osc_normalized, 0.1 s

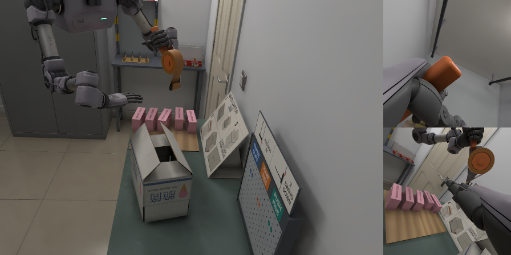R 490 -128 1134, -3 37 -93, -9 92 37, 29, tips 56 104 74, 30 143 97, 5 153 102, -20 145 97, -44 122 85. L 380 100 1397, -7 -100 0, -70 4 -71, 6, tips 15 -10 124, 20 -33 78, 5 -30 77, -10 -25 73, -24 -26 78. Base. Camera 1456 -765 1803, -56 64 -53, 71 70 8

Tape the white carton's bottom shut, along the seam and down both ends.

[0.000, 0.000, 0.000, 0.000, 0.000, 0.000, 0.39, 0.000, 0.000, 0.000, 0.000, 0.000, 0.000, 0.000, 0.000, 0.000, 0.000, 0.000, 0.000, 0.000, 0.000, 0.000, 0.000, -0.005, -0.003, -0.007, 0.004, -0.010, 0.87, 0.000, 0.000, 0.000, 0.000, 0.000, 0.000, 0.000, 0.000, 0.000, 0.000, 0.000, 0.000, 0.000, 0.000, 0.000, 0.032, -0.043, -0.067]
